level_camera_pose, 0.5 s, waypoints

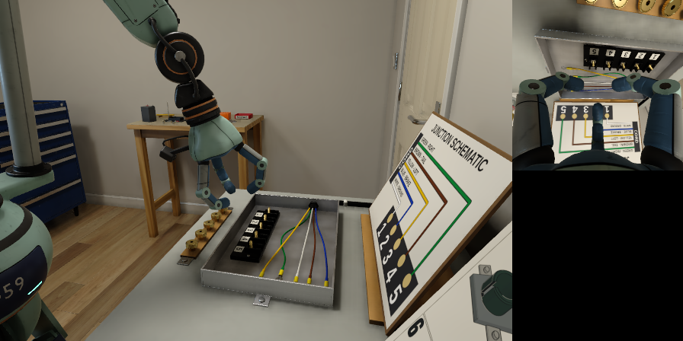R -40 228 542, 32 95 1, 58 -21 78, 44, tips 0 -30 133, 26 15 132, -26 15 132. Base. Camera 343, -1 31 95, 100 3 0
R490557386532595501558479578044t500500500i500500500m500500500 B500500500

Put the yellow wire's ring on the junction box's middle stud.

R494563379520598501528493596014t500515496i483490495m517490494
